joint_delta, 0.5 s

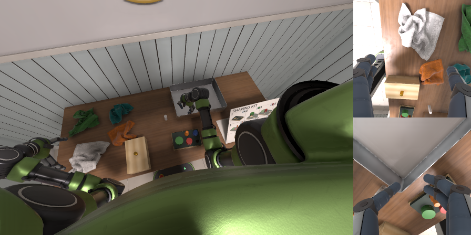R joints 7 -3 108 31 -79 130, 490 -215 146, 0 0 -100, -71 -70 0, 42, tips 0 -30 145, 12 29 147, -12 29 147. L joints 52 4 126 33 -103 139, 369 489 289, 0 0 -100, 100 -8 0, 126, tips 0 75 145, 12 -74 147, -12 -74 147. Torso joints 801. Base. Camera 91 -18 935, 41 -13 -90, -31 -95 0

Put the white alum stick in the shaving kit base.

R501537455501508494499t500500500i500500500m500500500 L501500500500500500500
